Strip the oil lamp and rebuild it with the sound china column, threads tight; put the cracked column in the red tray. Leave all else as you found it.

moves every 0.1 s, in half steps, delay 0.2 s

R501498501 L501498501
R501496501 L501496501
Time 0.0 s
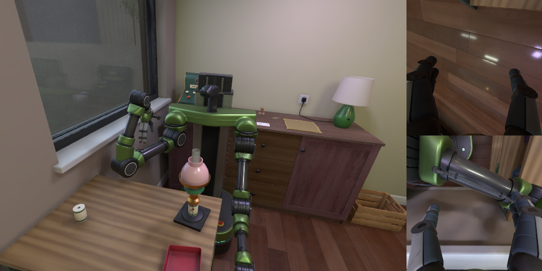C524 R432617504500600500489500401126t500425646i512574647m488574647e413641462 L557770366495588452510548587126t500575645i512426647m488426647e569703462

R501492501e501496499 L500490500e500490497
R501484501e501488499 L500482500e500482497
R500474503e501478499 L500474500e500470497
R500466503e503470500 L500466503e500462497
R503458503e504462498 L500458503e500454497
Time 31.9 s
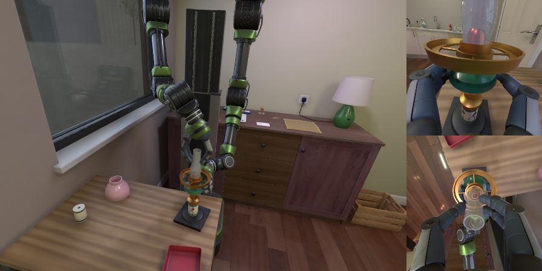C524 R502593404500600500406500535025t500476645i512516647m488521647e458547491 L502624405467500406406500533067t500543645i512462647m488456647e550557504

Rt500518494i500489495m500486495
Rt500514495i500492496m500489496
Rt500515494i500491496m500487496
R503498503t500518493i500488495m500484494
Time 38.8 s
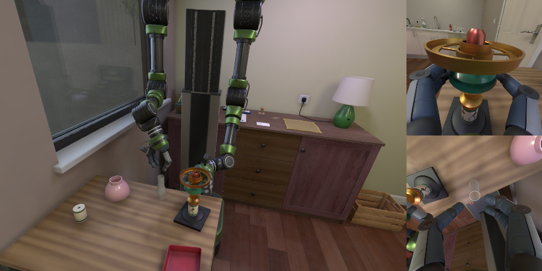C524 R464613429500600504417498555036t500472645i512526646m488526647e445557522 L502624405467500406406500533067t500543645i512462647m488456647e550557504

R576428452499488501500
R591452445497486500500
R598472440497484500500
R600486437497482500500
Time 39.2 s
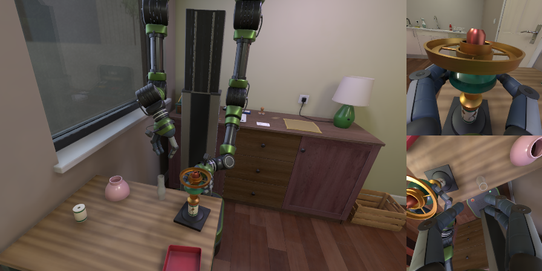C524 R472599424500600504414498551036t500472645i512526646m488526647e446556515 L502624405467500406406500533067t500543645i512462647m488456647e550557504

R600494437497482500500
R600500440496484499500
R584510449496486499500
R561528466497490500500
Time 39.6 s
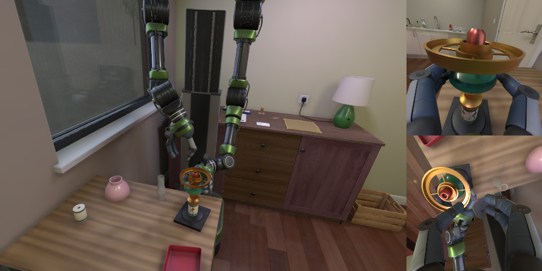C524 R492595410499600502409498540036t500472645i512526646m488526647e454550497 L502624405467500406406500533067t500543645i512462647m488456647e550557504

R534532480497494500500
R517522494
hold
hold
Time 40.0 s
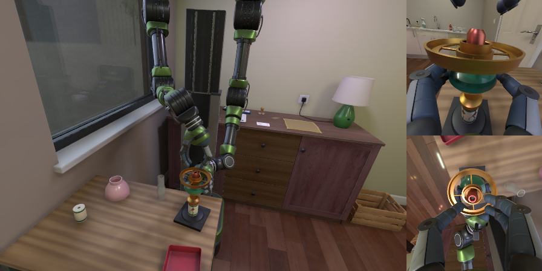C524 R503600404498600501406498535036t500472645i512526646m488526647e458547491 L502624405467500406406500533067t500543645i512462647m488456647e550557505

hold
hold
R500508503t500504500i500495500m500495500
R500518503
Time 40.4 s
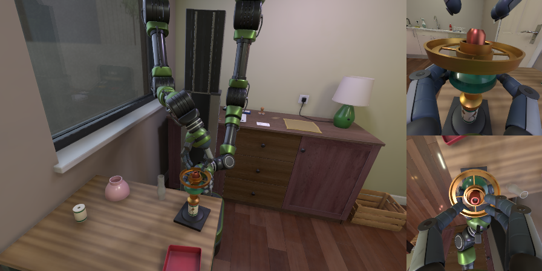C524 R503600404499600500406499535036t500472645i512526646m488526647e458547492 L502624405467500406406500533067t500543645i512462647m488456647e550557504

R500526503m500495500
R501524501
R501520501t500512496i500491497m500491497
R501516501t500503499i500497499m500497499
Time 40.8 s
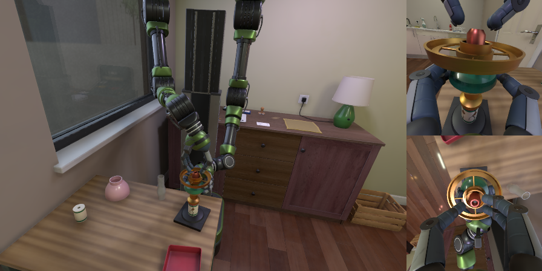C524 R503604404499600500406499535028t500476645i512522646m488522647e458547492 L502624405467500406406500533067t500543645i512462647m488456647e550557504

R501512501t500511496i500491497m500490497
R501510501t500496503i500504502m500504502
Rt500495503m500505502
Rt500493503i500506502m500506502
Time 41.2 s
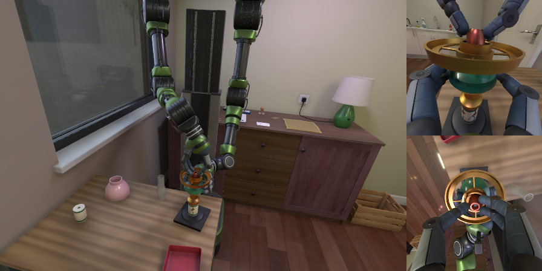C524 R503607404499600500406499535015t500483643i512516645m488516645e458547492 L502624405467500406406500533067t500543645i512462647m488456647e550557504

hold
Rt500499500
Rt500501500m500503501
Rt500505500i500497501m500497501
Rt500503499i500499500m500498500
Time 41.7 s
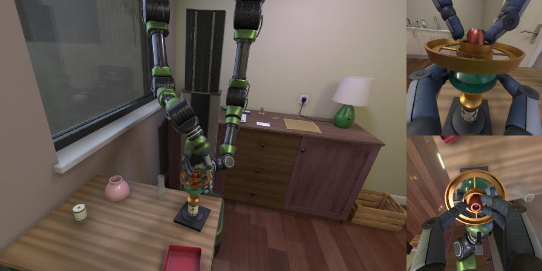C524 R503607404499600500406499535026t500477646i512520646m488520647e458547491 L502624405467500406406500533067t500543645i512462647m488456647e550557504

Rt500506498i500495499m500495499
Rt500509497i500492498m500492498
Rm500492498
Rm500492498
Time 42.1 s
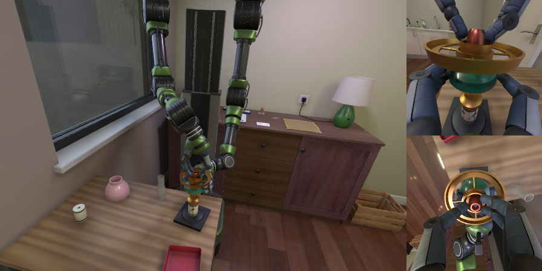C524 R503607404499600500406499535018t500482645i512517646m488519646e458547491 L502624405467500406406500533067t500543645i512462647m488456647e550557504

hold
Ri500494498
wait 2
R503498503
R501496501
R501494501
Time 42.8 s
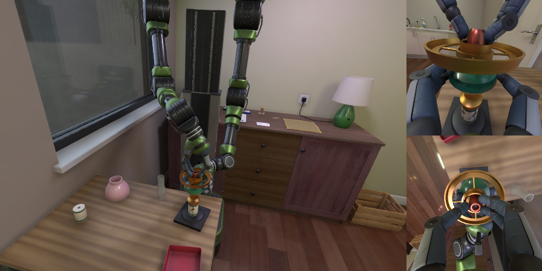C524 R503607404499600500406499535017t500483645i512516646m488518646e458547491 L502624405467500406406500533067t500543645i512462647m488456647e550557504

R500490503
R500484503
R500480503
R501484501
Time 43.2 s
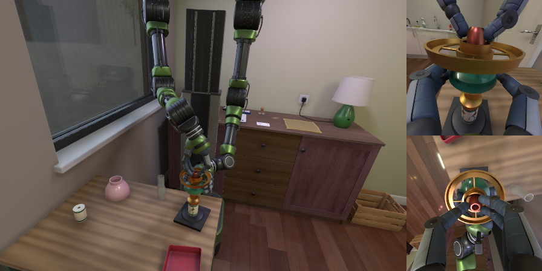C524 R503606404499600500406499535017t500483645i512516646m488517646e458547492 L502624405467500406406500533067t500543645i512462647m488456647e550557504

hold
hold
hold
R500472503
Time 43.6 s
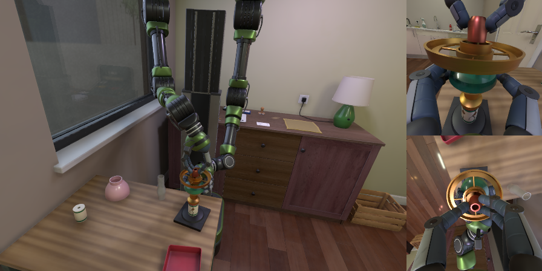C524 R503604404499600500406499535017t500483645i512516646m488517646e458547492 L502624405467500406406500533067t500543645i512462647m488456647e550557504

R492446503500502500500
R461432505500508500500
R427442506500516500500
R398472508501522499500
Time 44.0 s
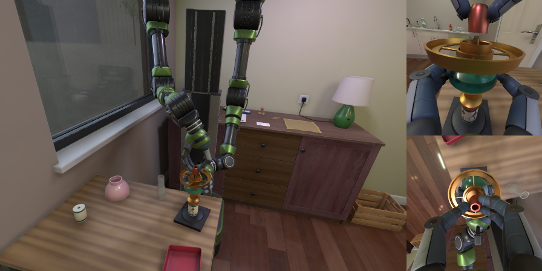C524 R502600404499600500406499535017t500483645i512516646m488517646e458547492 L502624405467500406406500533067t500543645i512462647m488456647e550557504

R387508511503524500500
R391544509501522501500
R403570509501520501500 Li500528493m500536491
R411586509500520500500
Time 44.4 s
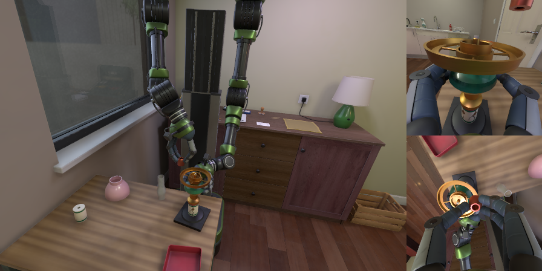C524 R484595405500600501412499548017t500483645i512516646m488517646e450551498 L502624405467500406406500533067t500543645i512462647m488456647e550557504

R417592508499518501500
R417594508499518501500
R418592507499518501500
R417594508500518500500
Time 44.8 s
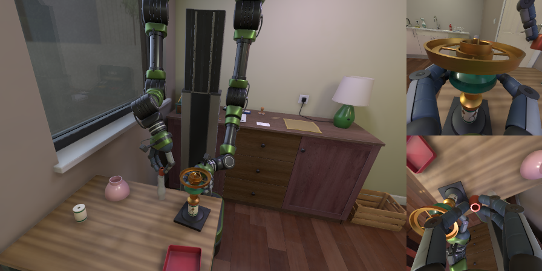C524 R467610406500600501419499558017t500483645i512516646m488517646e446553502 L502624405467500406406500533067t500543645i512462646m488456647e550557504

R420594508500518500500
R418594507499518501500 Lt500459489
R421592507499518501500
R425594508499516501500 Lm500535491
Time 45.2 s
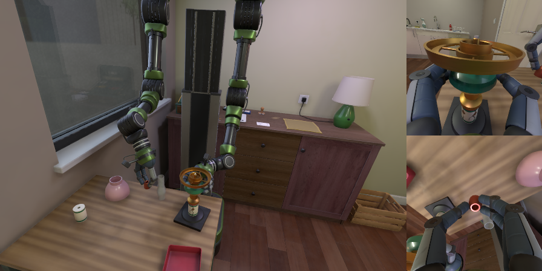C524 R451628407501600502426499567017t500483645i512516646m488517646e442553502 L502624405467500406406500533067t500543645i512462646m488456647e550557504

R438594506499514501500 Lt500458488
R461588505
R482578502
R496558502
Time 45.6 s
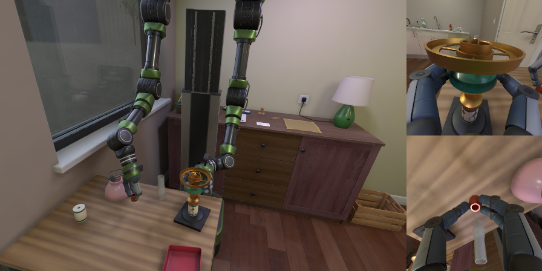C524 R438646408500600501433499574017t500483645i512516646m488517646e438550495 L502624405467500406406500533067t500543645i512462646m488456646e550557504

R500540503500500500500
R503520503
hold
R503500503
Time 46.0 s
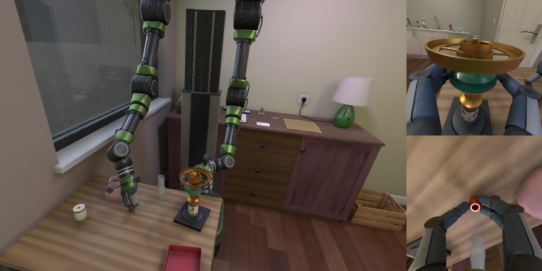C524 R437656408500600501433499574017t500483645i512516646m488517646e436545486 L502624405467500406406500533067t500543645i512462646m488456646e550557505

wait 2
Rt500505499i500496499m500495499
Rt500502500i500499500m500498500
Rt500499500i500501500m500501500
Rt500498500i500502500m500502500
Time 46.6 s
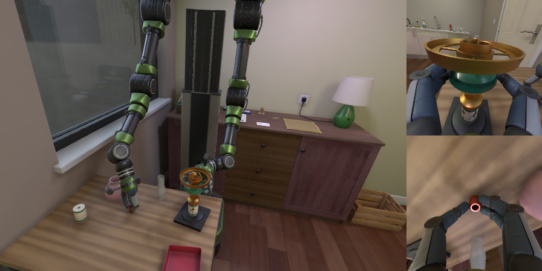C524 R437657408500600501433499574017t500482645i512516646m488518647e436545486 L502624405467500406406500533067t500543645i512462646m488456646e550557504

Rt500497500i500503500m500503500
Rt500496500i500504500m500504500
Rt500488500i500513500m500512500
Rt500480500i500520500m500519500
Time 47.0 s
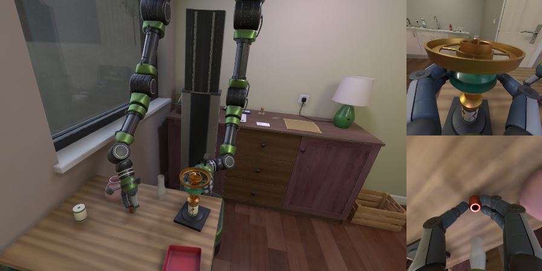C524 R437657408500600501433499574023t500479645i512519646m488521647e436545486 L502624405467500406406500533067t500543645i512462646m488456646e550557504

Rt500474500i500526500m500525499
Rt500472500i500528500m500528499
Rt500472500i500529500m500529500
Rt500472500i500526500m500529500
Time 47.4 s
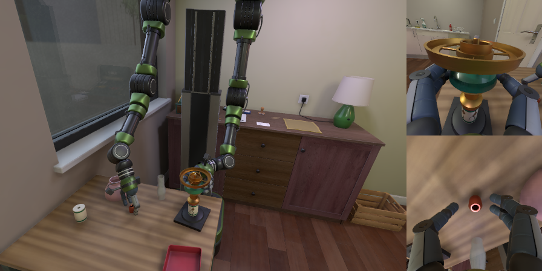C524 R437657408500600501433499574074t500454646i512544647m488545647e436545486 L502624405467500406406500533067t500543645i512462646m488456646e550557504

Rt500481500i500518500
Rt500489499i500512499m500511499
hold
hold
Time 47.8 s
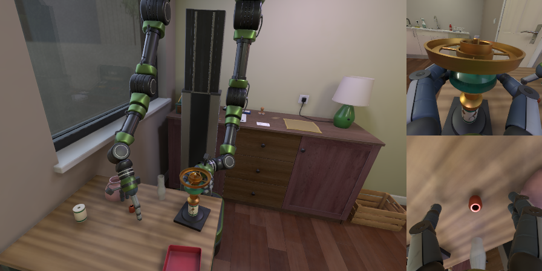C524 R437657408500600501433499574126t500426646i512572647m488574647e436545486 L502624405467500406406500533067t500543645i512462646m488456646e550557504

R501494501
R501470501
R503440503
R513408504500498500500
R527388503500494500500
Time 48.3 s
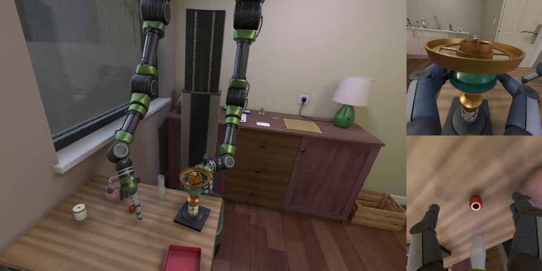C524 R437653408501600501433499574126t500425645i512574646m488574646e437548491 L502624405467500406406500533067t500543645i512462646m488456646e550557505

R547382499500490500500
R564386498500488500500
R575392498500484500500
R581394498500484500500
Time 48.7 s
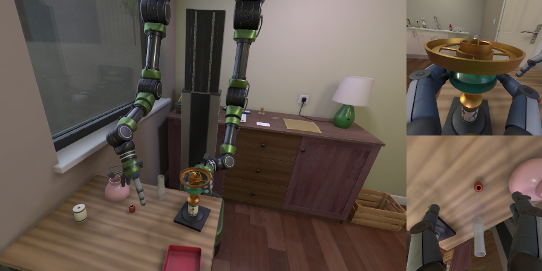C524 R444632408500600501430500571126t500425645i512574646m488574646e441553503 L502624405467500406406500533067t500543645i512462646m488456646e550557504

R582396496500482500500
R586400494500482500500
R596412495500480500500
R607426495500478500500
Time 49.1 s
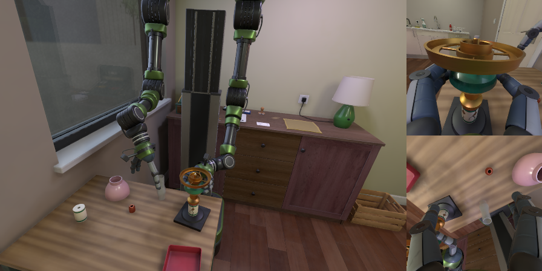C524 R456616407500600500423500564126t500425645i512574646m488574646e443553505 L502624405467500406406500533067t500543645i512462646m488456646e550557504

R619448494500476500500
R624468494501474499500
R627486494500472497500
R624494494500474497500
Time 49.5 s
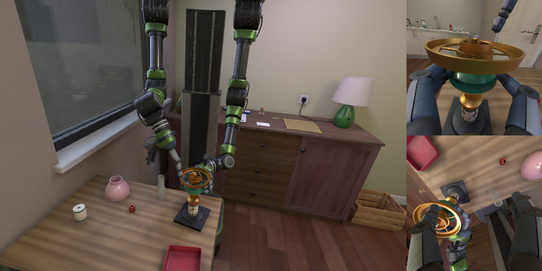C524 R479603406499600500414499551126t500425645i512574646m488574646e450551500 L502624405467500406406500533067t500543645i512462646m488456646e550557504

R610498495499476499500
R589498497499482499500
R555500499499488499500
hold
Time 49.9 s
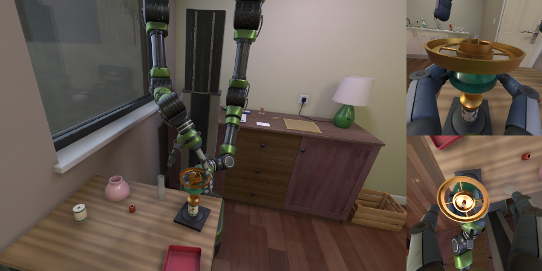C524 R499602404500600500407500537126t500425645i512574646m488574646e457548493 L502624405467500406406500533067t500543645i512462646m488456646e550557504

hold
hold
hold
hold
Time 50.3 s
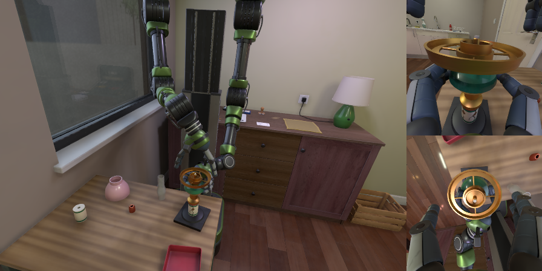C524 R502603404500600500406501535126t500425645i512574646m488574646e458548492 L502624405467500406406500533067t500543645i512462646m488456646e550557504

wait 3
R499518501
R499536501
R501546501
R501542501
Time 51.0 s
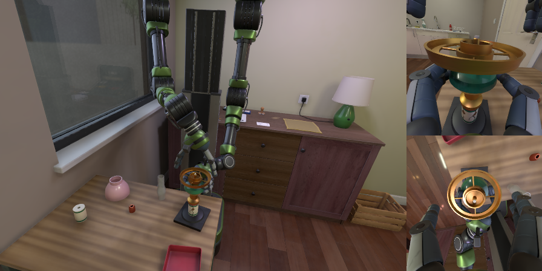C524 R502604404501600500406501535126t500425645i512574646m488574646e458548492 L502624405467500406406500533067t500543645i512462646m488456646e550557504

R501528501
hold
hold
hold
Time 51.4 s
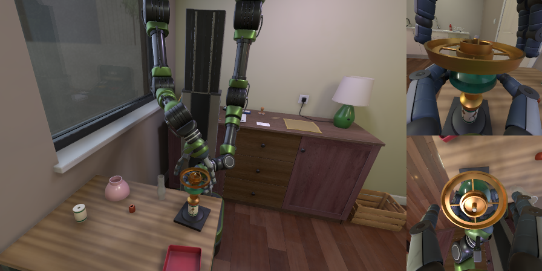C524 R502611404501600500406501535126t500425645i512574646m488574646e458547492 L502624405467500406406500533067t500543645i512462646m488456646e550557504

Rt500505500i500495500m500496500
R503498503501500501500t500513500i500487500m500488500
Rm500488500
Rt500502500i500499500m500499500
Rt500505502i500498501m500498501
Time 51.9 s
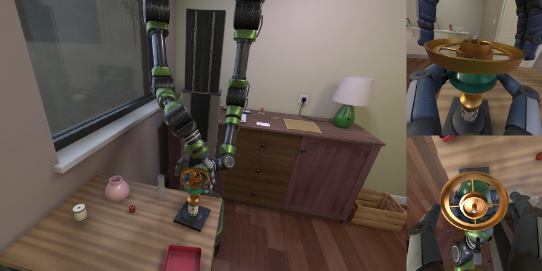C524 R502611404500600500406500535121t500430646i512568647m488569647e458547492 L502624405467500406406500533067t500543645i512462646m488456646e550557504

Rt500510504i500494503m500494503
Rt500512503i500491503m500491503
R500496503t500512502i500489502m500489502
R500474503t500512502
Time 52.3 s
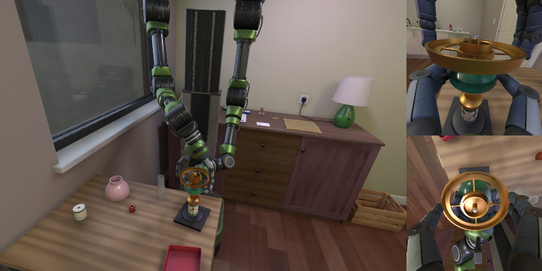C524 R502611404500600500406500535114t500435646i512565647m488566647e458547491 L502624405467500406406500533067t500543645i512462646m488456646e550557504

R497446503
R492416506500504500500i500491502
R478406510500506500500m500491502
R447436520500514500500
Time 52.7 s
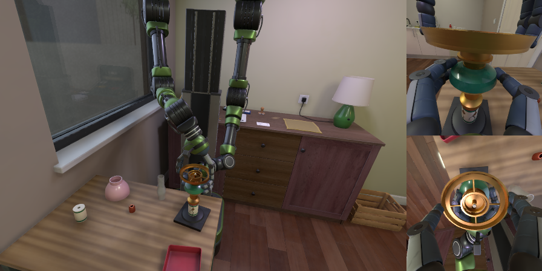C524 R502605404500600500406500535112t500435646i512564647m488565647e458547492 L502624405467500406406500533067t500543645i512462646m488456646e550557504

R415480531500520500500
R396520540500524500500
R392534542500526500500
R392540542501526501500
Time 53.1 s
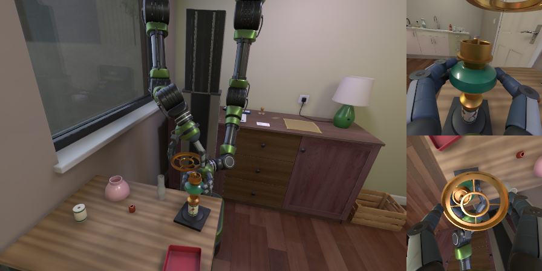C524 R489597409501600500411501545112t500435646i512564647m488565647e452552500 L502624405467500406406500533067t500543645i512462646m488456646e550557504

R391542539501526501500
R391542539501526501500
R393542541500526500500
R393540541500526500500
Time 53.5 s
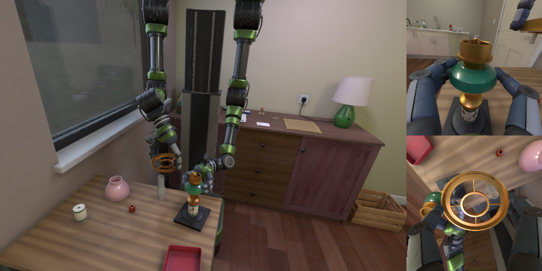C524 R468605416501600501420500559112t500435646i512564647m488565647e446555512 L502624405467500406406500533067t500543645i512462646m488456646e550557504

R393542541500526500500
R393542541501526501500
R393542541500526503500
R393540541500526503500
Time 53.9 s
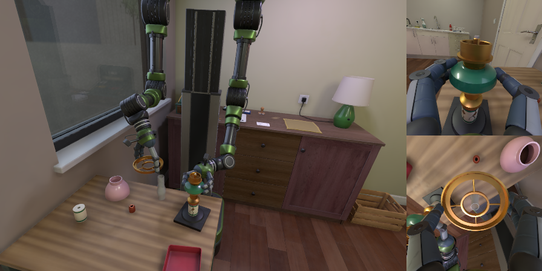C524 R448613423502600501431501572112t500435646i512564647m488565647e443557521 L502624405467500406406500533067t500543645i512462646m488456646e550557504

R393540541499526501500
R394540539500526500500
R394542539501526501500
R400548536501524501500
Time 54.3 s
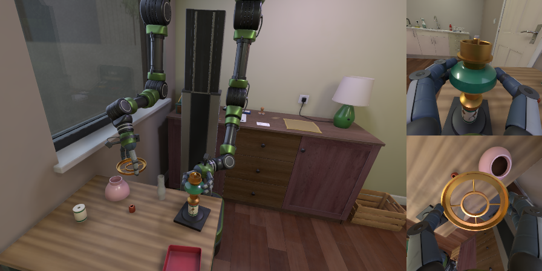C524 R428620430502600500443501583112t500435646i512564647m488565647e442557527 L502624405467500406406500533067t500543645i512462646m488456646e550557504

R412554534501520501500
R443560521500514503500
R474562511
R496554504
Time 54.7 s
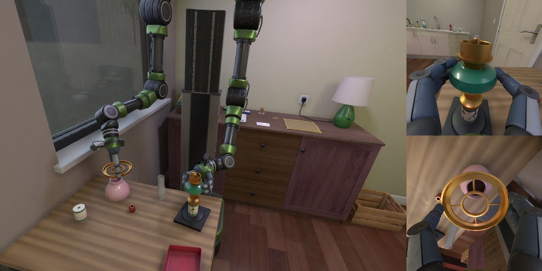C524 R413629435502600501454500589112t500435646i512564647m488565647e442557527 L502624405467500406406500533067t500543645i512462646m488456646e550557504

R500540503
R501520501
hold
hold
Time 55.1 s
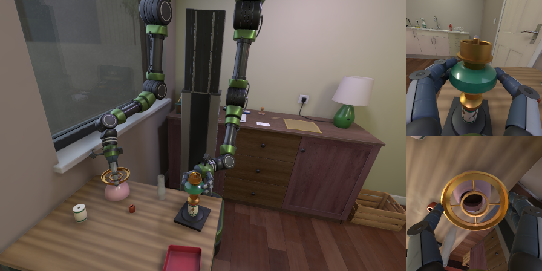C524 R411638436501600501456500590112t500435646i512564647m488565647e440557525 L502624405467500406406500533067t500543645i512462646m488456646e550557504

hold
hold
hold
R504498501
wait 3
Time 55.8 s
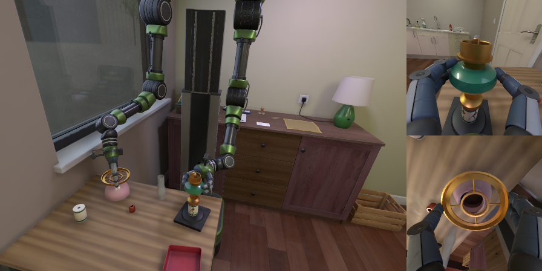C524 R411639436501600501456500590112t500435646i512564647m488565647e440557525 L502624405467500406406500533067t500543645i512462646m488456646e550557504

R504496498
R505496494
R505496491
R504498493
R501500496
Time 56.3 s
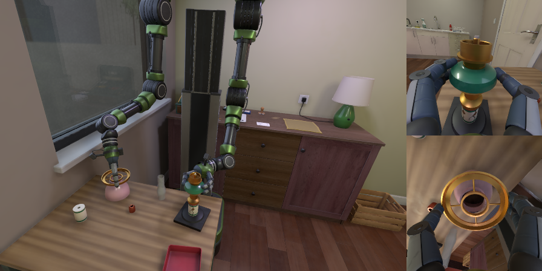C524 R411639435501600501456500590112t500435646i512564647m488565647e440557525 L502624405467500406406500533067t500543645i512462646m488456646e550557504

hold
R501500501
hold
hold
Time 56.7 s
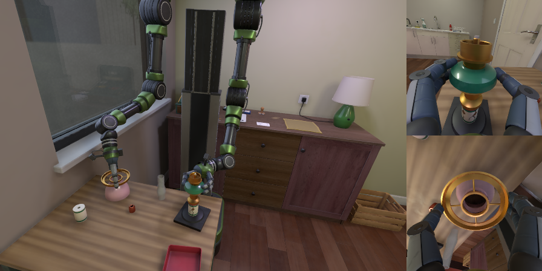C524 R411639434501600501456500590112t500435646i512564647m488565647e440557523 L502624405467500406406500533067t500543645i512462646m488456646e550557504

hold
Rt500510502i500494501m500493502
Rt500503501i500498501m500498501
Rt500499500i500501500m500501500
Rt500498500i500502500m500502500
Rt500497500i500503500m500503500
Rt500496500i500504500m500504500
Rt500494500i500505500m500505500
Rt500495500i500504500m500503500
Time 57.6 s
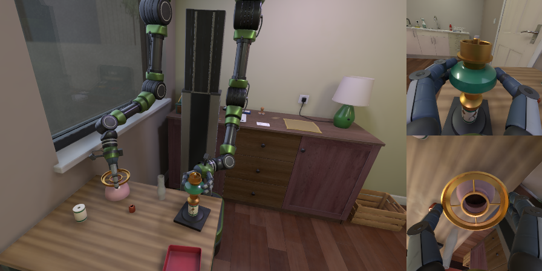C524 R412639434501600501456500590119t500432646i512568647m488569647e440557523 L502624405467500406406500533067t500543645i512462646m488456646e550557504

hold
Rt500498500i500501500
hold
R501486501
R501472501
R503458503
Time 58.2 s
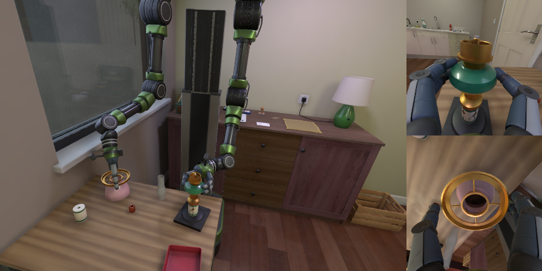C524 R412639434501600501456500590126t500425646i512573647m488573647e440557523 L502624405467500406406500533067t500543645i512462646m488456646e550557504

R503456503
R501468501
R503482500
R501494501
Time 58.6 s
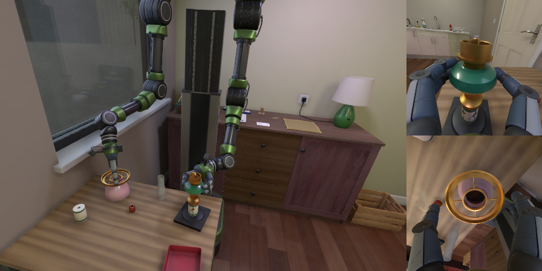C524 R412632434501600501456500590126t500425646i512573647m488573647e441557525 L502624405467500406406500533067t500543645i512462646m488456646e550557504

hold
hold
hold
R524488495t500504500i500496500m500496500
R549478485500498500500t500512500i500488500m500488500
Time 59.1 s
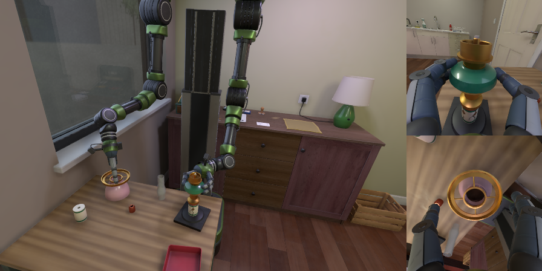C524 R412631434501600501456500590126t500425646i512573647m488573647e441557525 L502624405467500406406500533067t500543645i512462646m488456646e550557504

R577466475
R595458470501496501500t500510499i500490499m500490499
R605452468t500510499i500490499m500490499
R609450466501496501500t500511500i500489500m500489500
